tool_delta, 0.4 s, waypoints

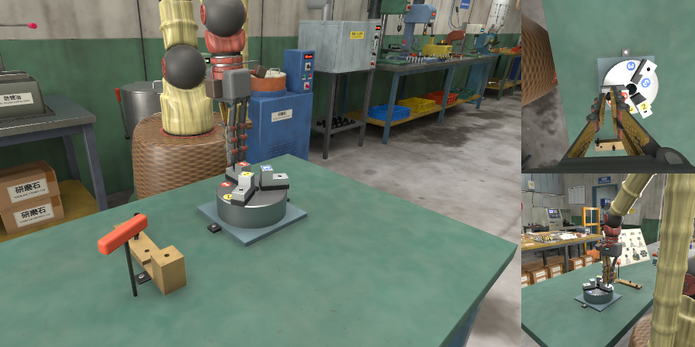R -55 261 690, 5 100 -2, 65 -5 -76, 9. Camera 388, 1 41 91, 100 -2 0

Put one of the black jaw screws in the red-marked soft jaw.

R500499512500500500491
